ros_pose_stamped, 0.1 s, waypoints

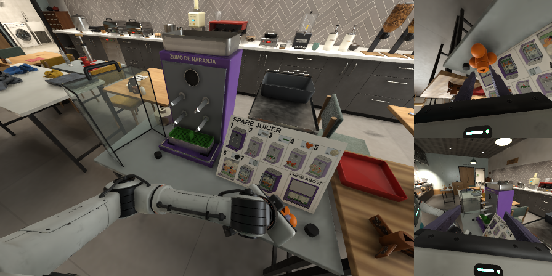R 334 -290 503, 58 81 -11, 79 -59 -15, 128. L 367 -182 138, 40 -53 -75, 80 60 0, 46. Base. Head 9 43. Camera 152 13 612, 73 12 -68, 16 -99 0
right_pose: {position: {x: 0.3342, y: -0.2899, z: 0.5030}, orientation: {x: -0.686, y: -0.290, z: -0.569, w: 0.349}}
right_gripper: {position: 0.1280}
left_pose: {position: {x: 0.3669, y: -0.1819, z: 0.1377}, orientation: {x: 0.418, y: 0.836, z: -0.156, w: 0.319}}
left_gripper: {position: 0.0461}
base: {forward: 0.0000, left: 0.0000, turn_left: 0.000}
head: {pan: 0.161, tilt: 0.742}

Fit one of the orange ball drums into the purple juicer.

right_pose: {position: {x: 0.3343, y: -0.2897, z: 0.5030}, orientation: {x: -0.686, y: -0.290, z: -0.569, w: 0.349}}
left_pose: {position: {x: 0.3675, y: -0.1816, z: 0.1383}, orientation: {x: 0.419, y: 0.836, z: -0.158, w: 0.318}}
left_gripper: {position: 0.0742}
base: {forward: 0.0004, left: 0.0000, turn_left: 0.000}
